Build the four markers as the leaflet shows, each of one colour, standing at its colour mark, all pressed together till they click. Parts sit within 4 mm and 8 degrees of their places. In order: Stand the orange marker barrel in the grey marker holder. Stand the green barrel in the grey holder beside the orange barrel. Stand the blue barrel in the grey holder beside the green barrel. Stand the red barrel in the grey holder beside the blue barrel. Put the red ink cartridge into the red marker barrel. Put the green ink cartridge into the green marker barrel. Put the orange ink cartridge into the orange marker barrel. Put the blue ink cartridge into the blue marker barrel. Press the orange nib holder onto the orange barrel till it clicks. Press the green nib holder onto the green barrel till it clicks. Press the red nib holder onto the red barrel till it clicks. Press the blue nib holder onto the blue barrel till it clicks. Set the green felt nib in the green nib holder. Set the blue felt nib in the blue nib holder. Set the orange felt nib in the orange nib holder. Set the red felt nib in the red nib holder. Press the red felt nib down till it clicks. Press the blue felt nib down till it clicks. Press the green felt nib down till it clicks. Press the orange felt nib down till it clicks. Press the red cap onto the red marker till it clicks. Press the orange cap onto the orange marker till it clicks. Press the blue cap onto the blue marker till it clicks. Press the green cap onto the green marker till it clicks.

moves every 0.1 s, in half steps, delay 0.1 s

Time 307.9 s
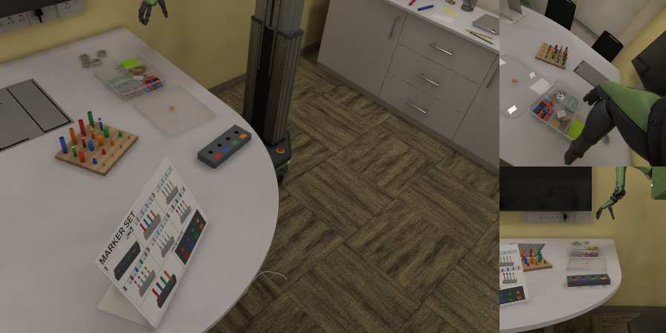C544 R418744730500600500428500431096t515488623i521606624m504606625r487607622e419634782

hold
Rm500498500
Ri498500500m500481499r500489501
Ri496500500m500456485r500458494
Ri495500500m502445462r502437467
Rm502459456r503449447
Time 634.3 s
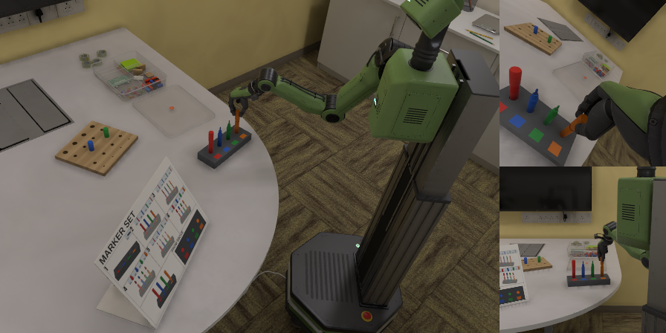C544 R514778609499600500416499554011t515532624i524557626m507559625r490543556e605754594

R504518498
R504514498500498500500
R503516500t503522493i497487495m499490496
R500508503t503524491i497486494m499489495
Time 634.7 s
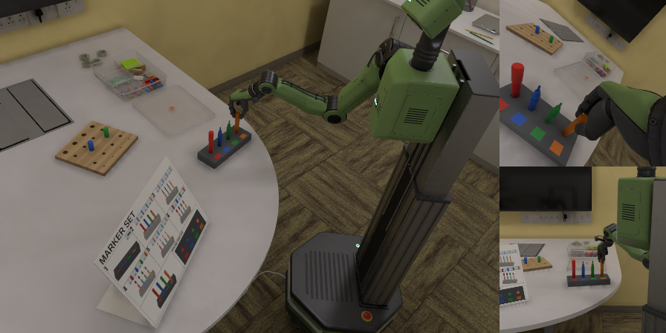C544 R514780609498600500415498553011t515532624i524557626m506558625r490543556e606754593

R497498503499502499500t504527490i497485494m499488495
R499498501
R500498500500500500500
Rt503519493i496489496m500492496
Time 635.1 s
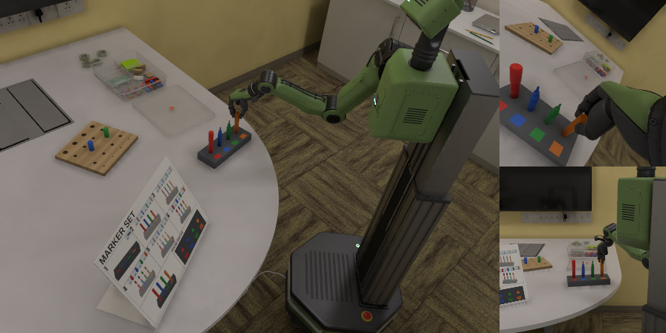C544 R514780609498600500415499553010t515532624i526557626m506558625r490543556e606754594

Rt503518494
hold
hold
hold
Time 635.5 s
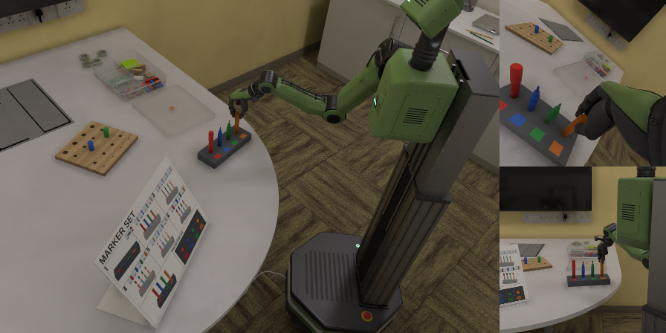C544 R514779609498600500415499553011t515532624i524557626m506558625r490543556e606754594

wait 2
R500498500t501512497i498492498m500495498
Rt500502500i500499500m500499500
R500496500t500499500i500501500m500501500
R500494500t500498500i500503500m500503500
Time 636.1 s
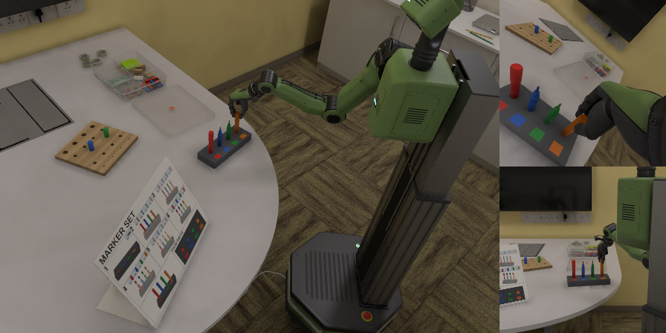C544 R514779609498600500415499553012t515531625i524558626m506558625r490543556e606754594

R500482500500502500500t500497499i500504499m500504499
R500468500t500495499i500508499m500507499r500499502
R500448500500504500500t500493500i500511499m500509500r500499505
R494438498t500496500r500497506
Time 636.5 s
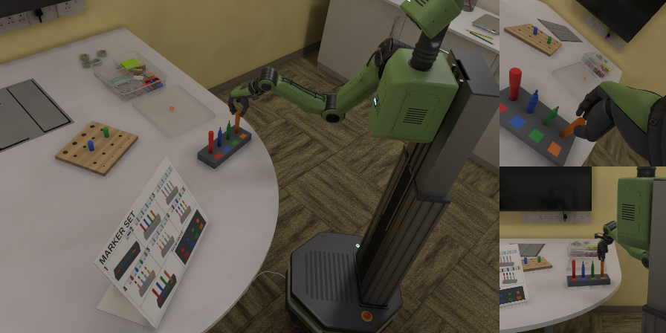C544 R514775609498600500416498554021t515527624i524562626m506563625r490543556e605754594

R469454481500492497500i500504500r500498507
R445482462500480497500
R436508457500476500500r500500503
R441522461500478500500r500500502
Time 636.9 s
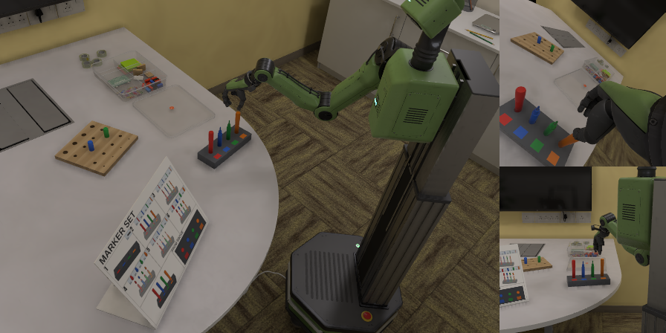C544 R508766605499600500413499549032t515523624i524571625m506570625r490540564e596750591

R456524469500482500500
R467520476500486500500
R481512486
hold
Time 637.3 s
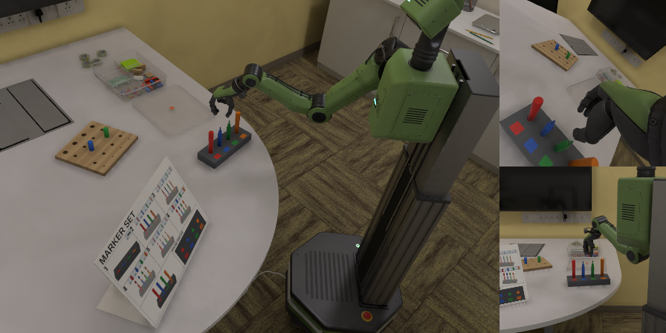C544 R497771598500600500407500537032t515523624i524570625m506570625r490540566e589748585

hold
hold
B501500498
B505500490
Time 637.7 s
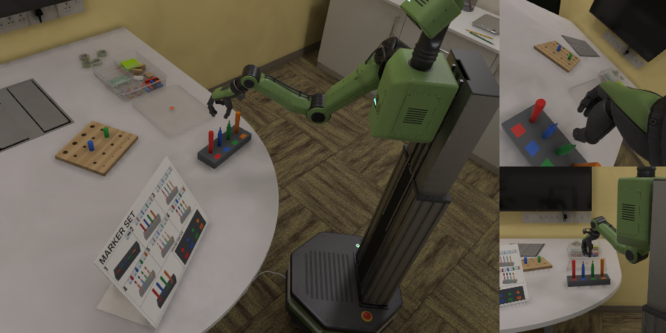C544 R496771598500600500407500536032t515523624i524570625m506570625r490540566e588748585

B511500478
R500502503 B517499466
B521499455
R499502501500500500500 B526499447
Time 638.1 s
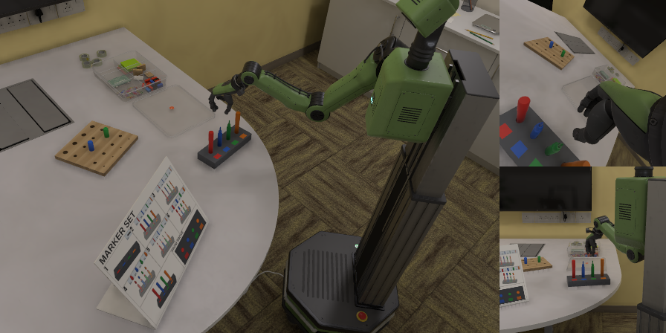C544 R497771607499600500409500542032t515523624i524570625m506570625r490540566e588748589

R500500500 B530498439
B533498432
R500502503 B535498428
B537497425
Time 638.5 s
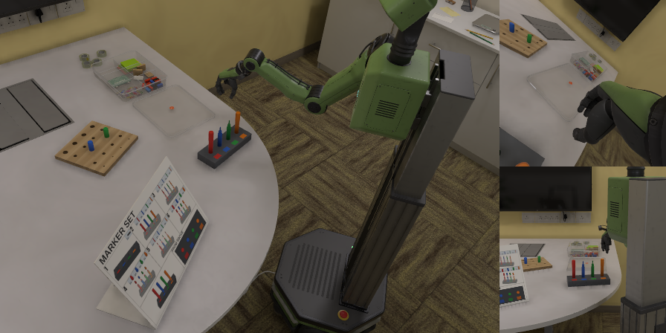C544 R503771636500600500418499558032t515523624i524570625m506570625r490540566e589748601

B538497422
B537497424
B536497427
B534498430
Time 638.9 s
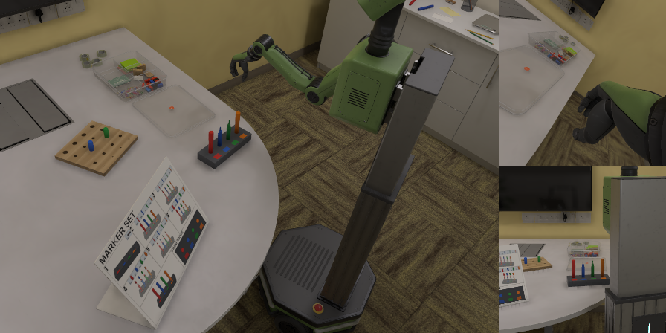C544 R517771670500600500434500575032t515523624i524570625m506570625r490540566e593748616

B532498437
B528498443
B523498451
R501498499 B518499462
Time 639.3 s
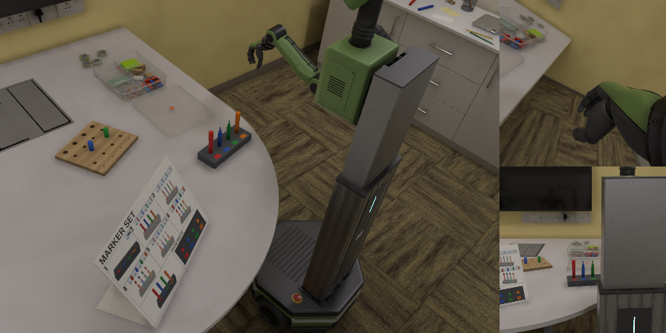C544 R535772696500600500450500587032t515523624i524570625m506570625r490540566e599748628

B514499474
R499498499 B508499484
R497498500 B503499494
R500498497 B502499504
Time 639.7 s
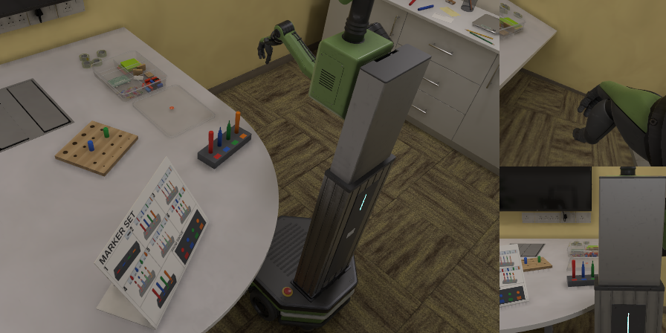C544 R544772706500600500458500591032t515523624i524570625m506570625r490540566e602748633

B505499514
B508500524
R495502503 B511500534
B515500542
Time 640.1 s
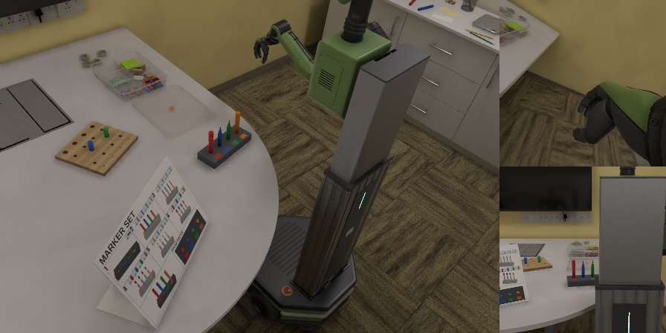C544 R538771705499600500455499589032t515523624i524570625m506570625r490540566e597748634

B518500551
R499500499 B520501559
B522501566
B524501571
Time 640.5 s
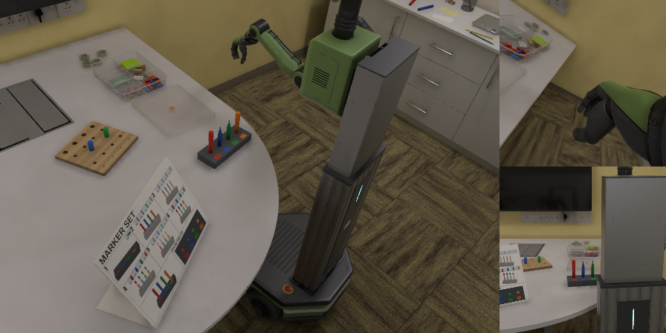C544 R510771700499600500442500582032t515523624i524570625m506570625r490540566e579748638

R499500499 B525502577
R499500499500498500500 B527502582
B528502583
R499500499500500500500 B529502585
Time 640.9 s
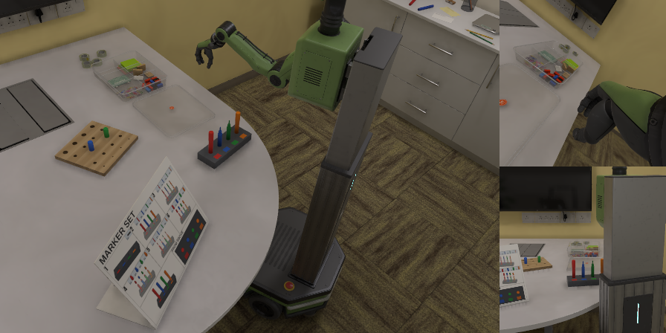C544 R471771684499600500426500567032t515523624i524570625m506570625r490540566e552748638

B529503586
B529503585
B528503582
B527503579
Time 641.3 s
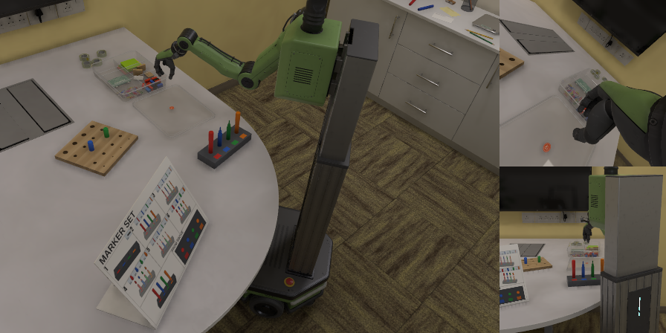C544 R432771656500600500412500547032t515523624i524570625m506570625r490540566e521748632

B526503574
B524502568
B522502562
B520502556
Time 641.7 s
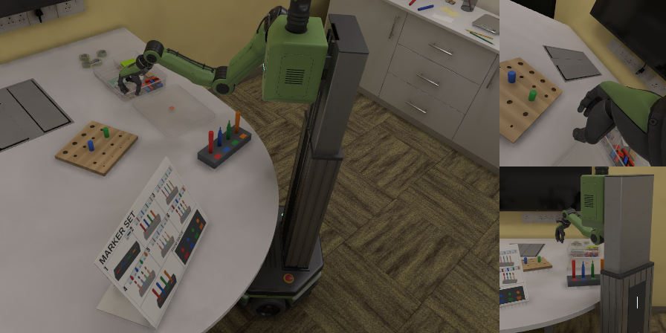C544 R403771622500600500403500525032t515523624i524570625m506570625r490540566e496748619

B518502549
R501500501 B515501540
B512501532
B509501524
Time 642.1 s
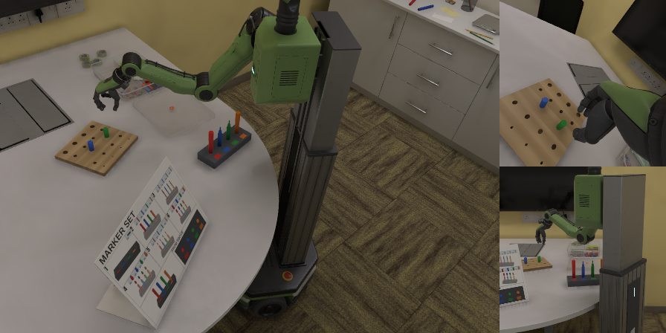C544 R388771596500600500401500510032t515523624i524570625m506570625r490540566e480748607

B506501516
R501498501
hold
hold
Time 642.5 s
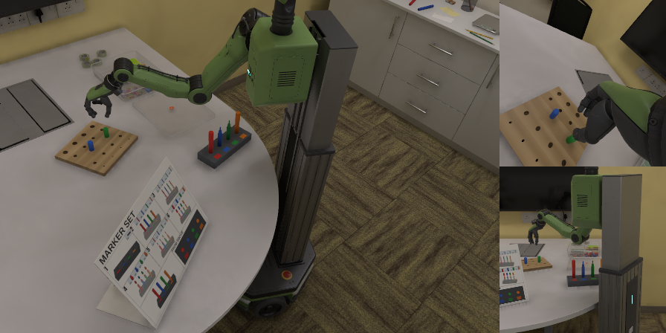C544 R384771587500600500400500505032t515523624i524570625m506570625r490540566e476748603

hold
R500502500500500500500
hold
R500500500
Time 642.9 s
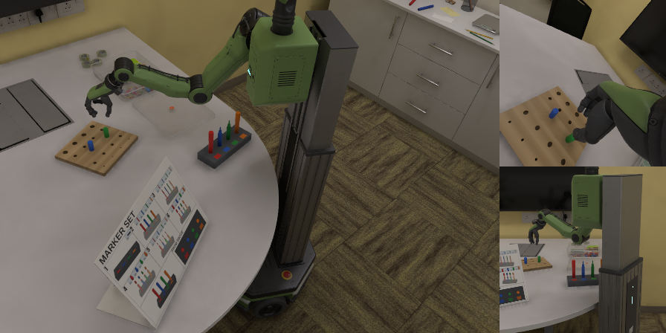C544 R384771588500600500400500505032t515523624i524570625m506570625r490540566e476748603

R500498500
hold
hold
R491502492500498500500 B500500500
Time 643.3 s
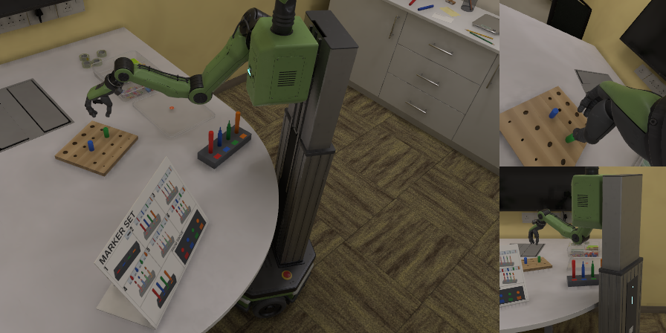C544 R384771588500600500400500505032t515523624i524570625m506570625r490540566e476748603

R481508483500494500500
R471526472500492500500
R464546465500488500500
R461560466500488500500
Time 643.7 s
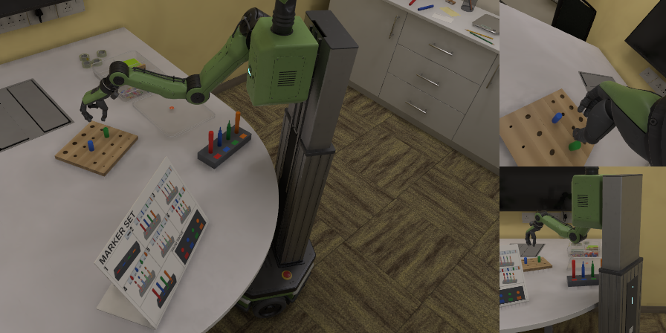C544 R379775583500600500400500500032t515523624i524570625m506570625r490540566e473746601

R463562467500488500500
R471556472500490500500
R481548483
R491536492500498503500
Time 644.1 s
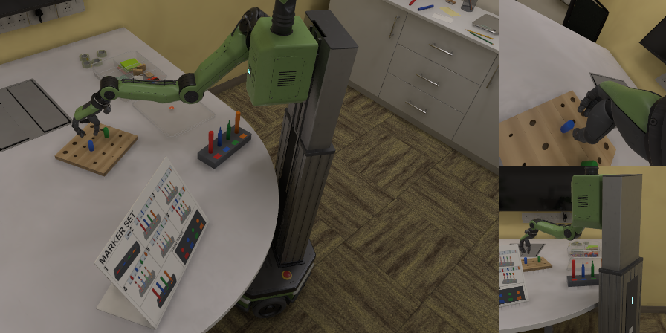C544 R372788577501600500400501492032t515523624i524570625m506570625r490540566e468742595

R497522497500498503500
R501514499
hold
R500502500
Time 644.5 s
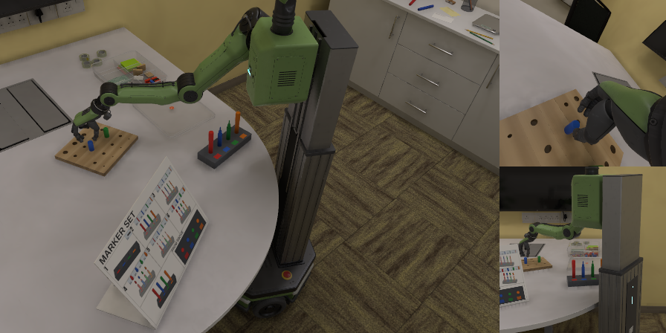C544 R371793576500600500400500491032t515523624i524570625m506570625r490540566e467741594

hold
hold
R503514500t500503500i500496500m500496500
R504530498t500504500i500495500
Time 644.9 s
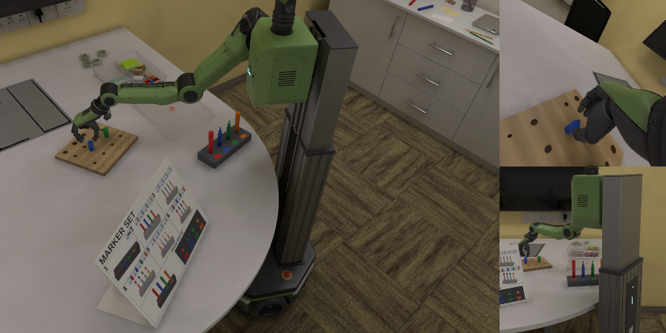C544 R371793576500600500400500491032t515523624i524570625m506570625r490540566e467741594

R505530497t500504500i500495500m500495500
R501520499500500500500t500503500i500495500m500495500
R501512499t500503500i500495500m500495500
R500506500t500503500i500495500m500495500
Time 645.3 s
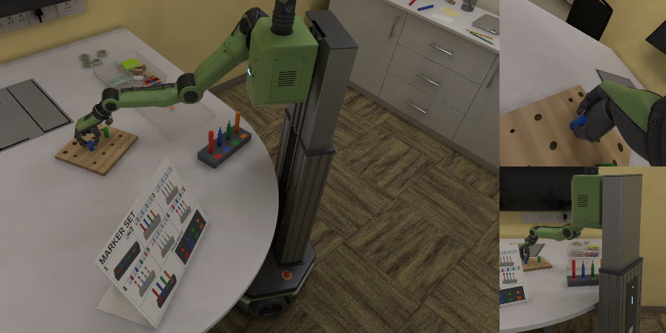C544 R372799576500600500400500491021t515528624i524564625m506563625r490540566e467741594

Rt500504500i500494500m500495500
Ri500494500m500495500
Rt500499500i499496500m500499500
Rt500505499i499498499m500498499
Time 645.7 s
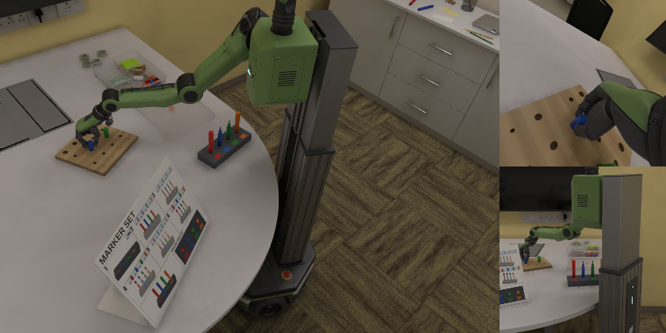C544 R372799576500600500400500491014t515529625i525558626m506559626r490540566e467741594

Rt501512497i499497498m500497498r500500497
Ri499497498
R500498500t501511497i499495498m500495498r500500497
R503482500r500500497
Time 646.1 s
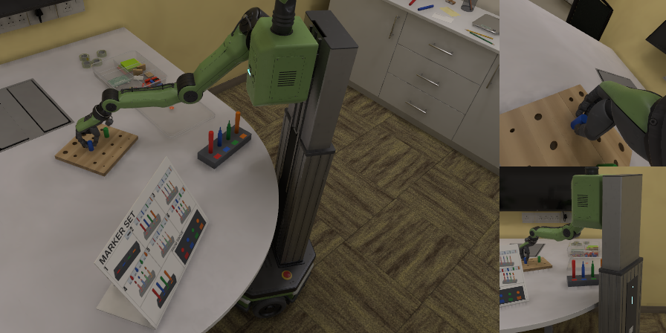C544 R372799576500600500400500491013t515531624i524559625m506559625r490540563e467741594

R509462502
R530446511500504500500r500500497
R557438521500506500500
R578436529500508500500i499494498m499494497r500501497
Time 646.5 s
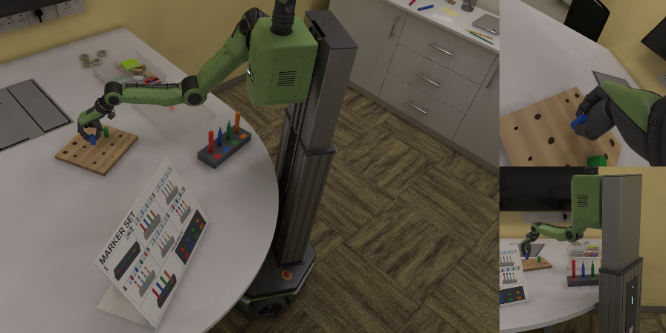C544 R377790578500600500400500493013t515531624i524559625m507559625r490540560e471744595

R590436534501510499500t501512497i498493498m499493497
R597438538500512497500t501514496i498492498m499492497r500501498
R600442538500514497500m500493497r500501498
R593450534500512497500
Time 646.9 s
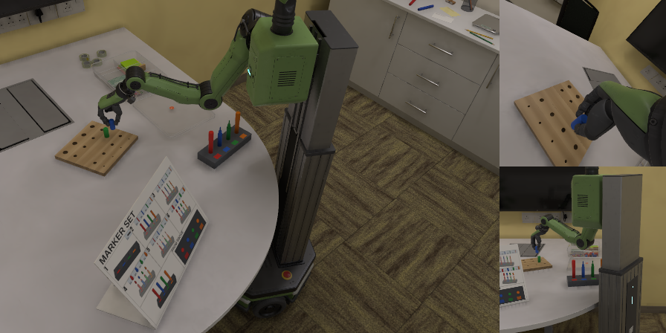C544 R396777585499600500400499501012t515531624i524558626m506558625r490541557e485754603

R584456529501512499500r500501499
R567466524501510499500
R551476518500508497500
R528486511500506497500
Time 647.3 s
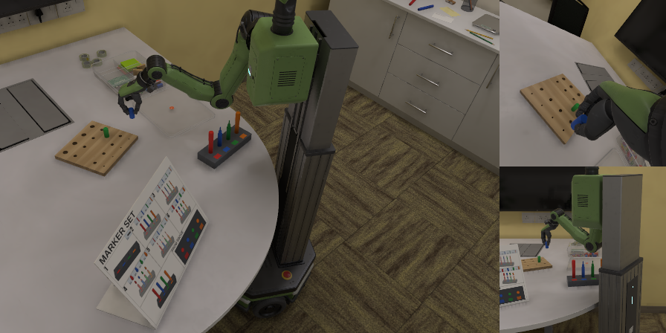C544 R413768592499600500400499509012t515531624i524558626m506558625r490543556e496758611

hold
hold
hold
R501500499
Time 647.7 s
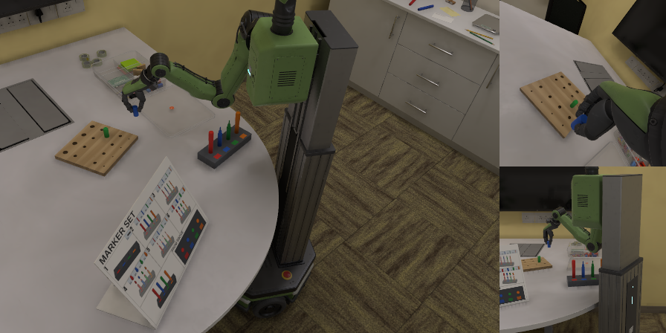C544 R415767592500600500401500511012t515531624i524558626m506558625r490543556e497758612

hold
B498500501
B491500504
B481500508
B471500514
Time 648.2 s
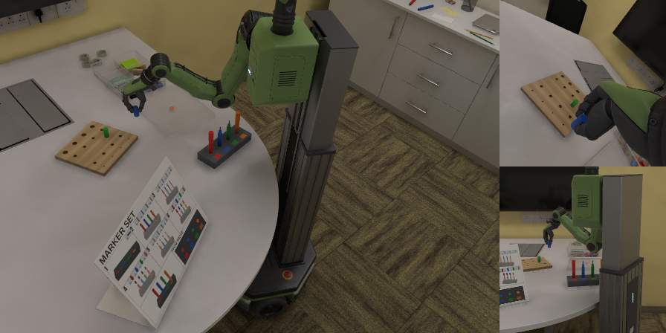C544 R416767592501600500401501511012t515531624i524558626m506558625r490543556e499758613

B461499519
B452499523
B445499524
B440498526
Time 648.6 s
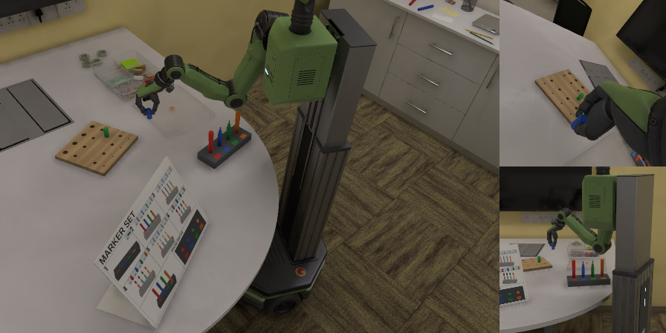C544 R431767590501600500400501506012t515531624i524558626m506558625r490543556e512758614

B436498528
B434498527
B433498527
B435498527
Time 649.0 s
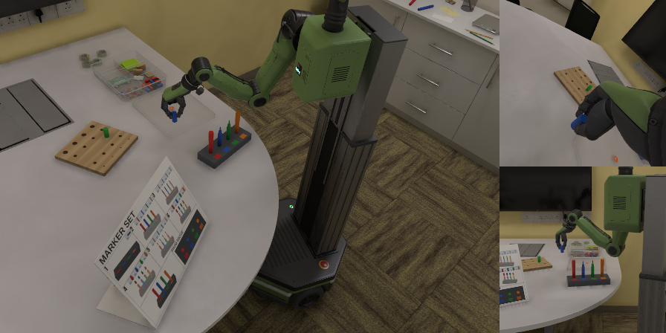C544 R456767587501600500400501498012t515531624i524558626m506558625r490543556e534758618

B438498526
R499500499 B443498523
B449499520
B457499516
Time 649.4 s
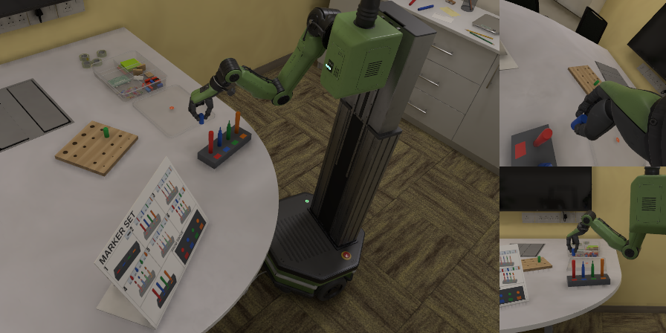C544 R481766586500600500401500489012t515531624i524558626m506558625r490543556e556758623

B466499514
B475499510
B486500505
hold
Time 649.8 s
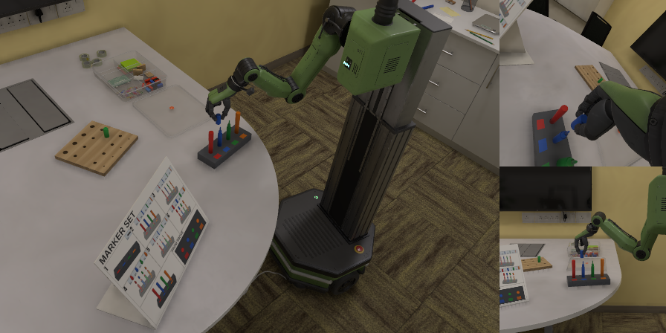C544 R496766587500600500401500485012t515531624i524558626m506558625r490543556e569758627

hold
hold
R500500500
hold
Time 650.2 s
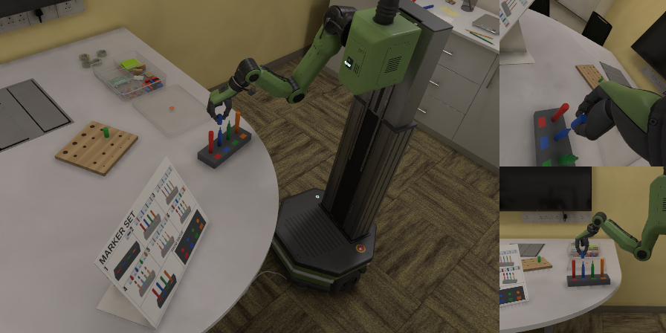C544 R496767587501600500401501485012t515531624i524558626m506558625r490543556e570758628

hold
hold
hold
hold
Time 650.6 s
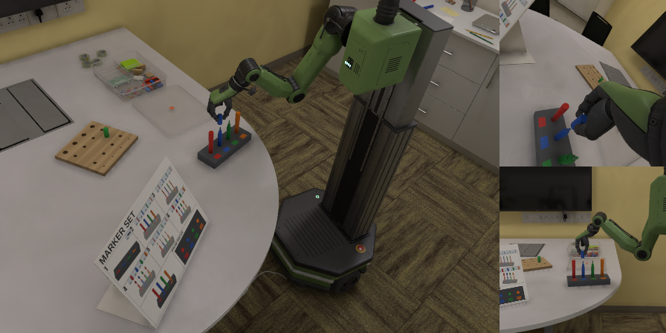C544 R496767587501600500401501485012t515531624i524558626m506558625r490543556e570758628

hold
R504520498499498501500t501521493i498490496m499490496
R507540498499496504500t502526490i498487495m499488494
R506540500499496504500t502527490i498486495m499487494
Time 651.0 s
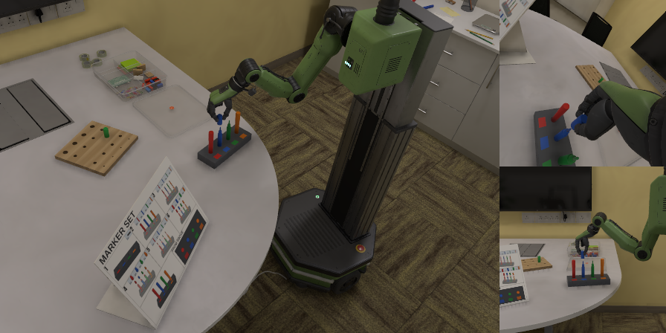C544 R496768587500600500401500484011t515531624i524558626m506558625r490543556e571759628

R503528500499498504500t503526490i497487495
R503522500499498501500
R500518500
R500518500
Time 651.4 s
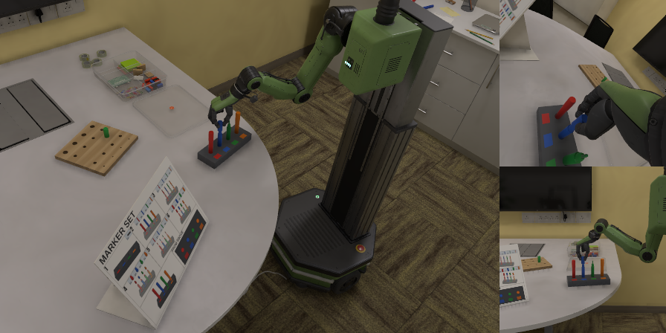C544 R497775587498600499402498482010t514533624i524556625m505558625r490543556e576760631

R501520501
R503522503500498500500
R504518501
R504516501
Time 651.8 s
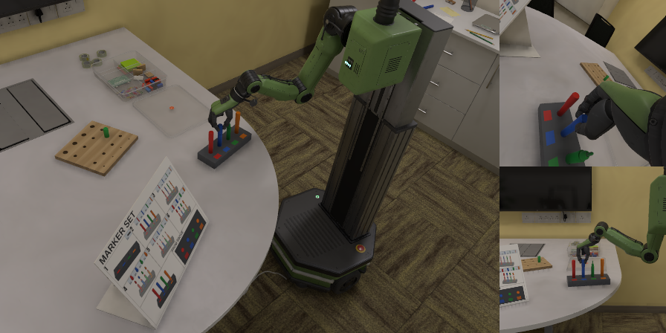C544 R497779587498600498402498481010t514533624i524556625m505558625r490543556e578761631

R501516501
R499508501
R497500500
R497498500
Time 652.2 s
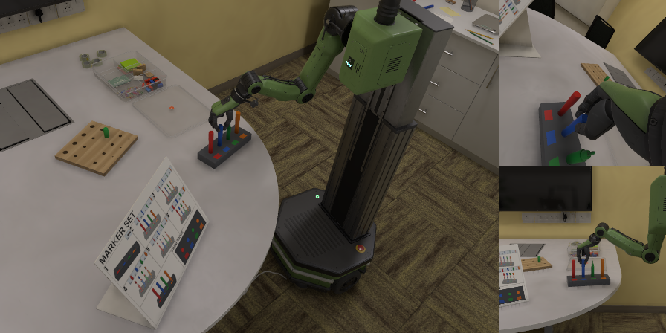C544 R498780587497600498402497481010t514533624i524556625m505559625r490543556e579761632

Rm500486493r500501500
R501500501500500500500
hold
hold
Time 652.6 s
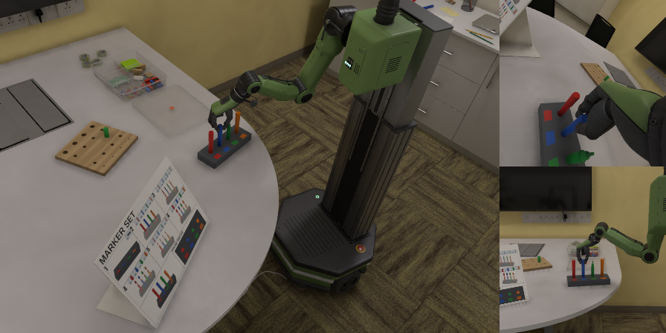C544 R497780587498600499402498481009t514533624i524556625m504558625r490543556e578761631

Rt503522492i498489496m501487494
Rt502512496i499494498m501493497
R500498500t500501500i500499500m500499500
Rt500499500i499501500m499501500
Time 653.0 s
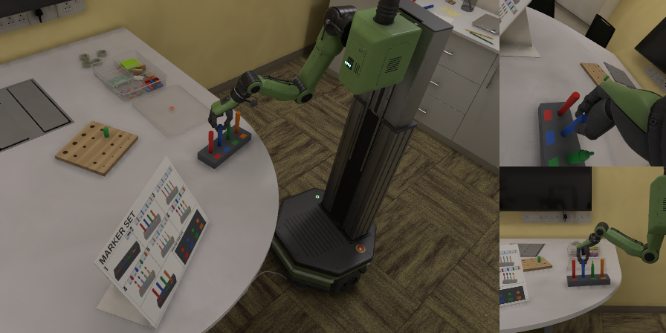C544 R497779587498600499402498481011t515532624i525557626m505559625r490543556e578761632

R499496499t500498500i499503500m499503500
R499488499t500498499i500504499m499504499
R500470500500502500500t500494500i500510500m500507500r500499502
R496448502500506500500t500490500i500514500m501512500r500498506
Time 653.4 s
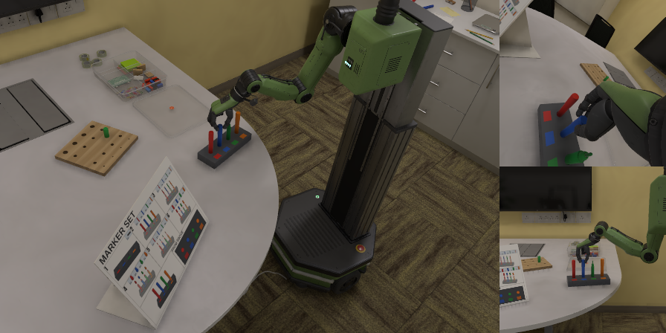C544 R497778587498600499402498481017t515529624i524560625m504562625r490543556e578761631

R486430504500508500500t500492500m502509500r500497507
R461444508500514500500i500505500r500498506
R420490518501520499500r500499504
R391532526501522499500t501500500r500500503
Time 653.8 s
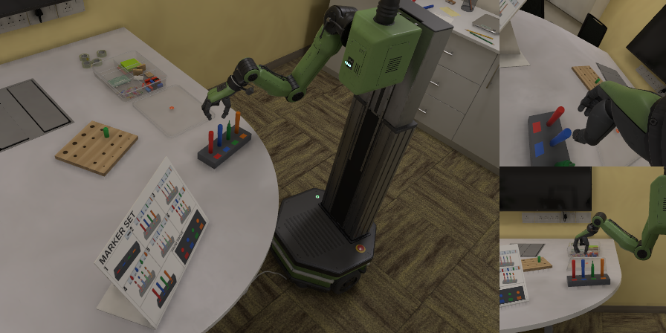C544 R491766589498600499401497490037t514521624i524573626m506572625r490540564e569758629

R384552528501520499500
R386558530501516499500
R388560529500512500500
R396558530501510501500
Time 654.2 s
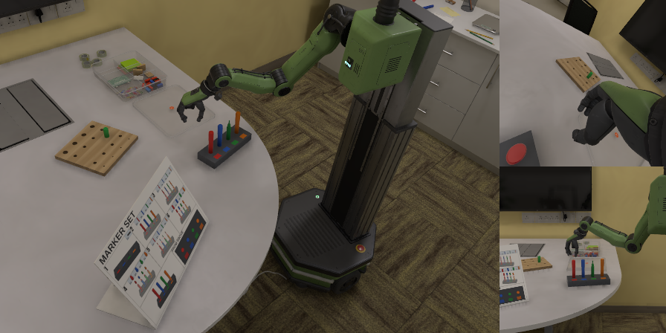C544 R466777594500600500400500503037t515521624i524573626m506572625r490540566e555751628

R405556528
R421548523500504503500
R439536518
R460524512
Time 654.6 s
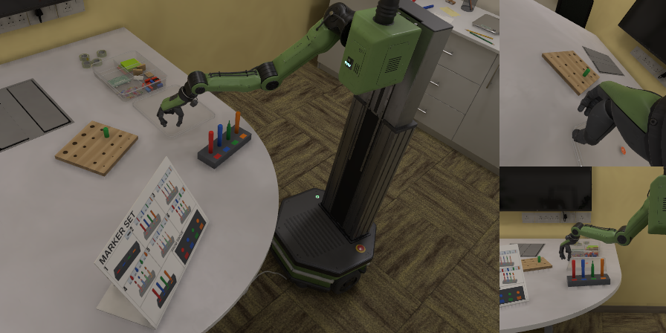C544 R447788599501600500400501508037t515521624i524573626m506572625r490540566e542741623

R482512508
hold
R501500501500500500500
hold
